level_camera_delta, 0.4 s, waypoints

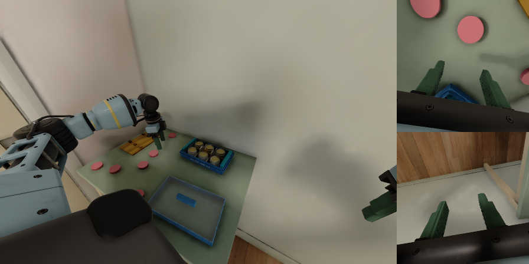R 348 259 114, 6 99 13, -89 0 46, 50. L -185 395 529, 11 99 0, 0 0 100, 60. Base. Head 41 32. Camera 802, 0 53 85, 100 0 0

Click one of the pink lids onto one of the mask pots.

R500500500 L450531504500499496500 B500500500 E500500
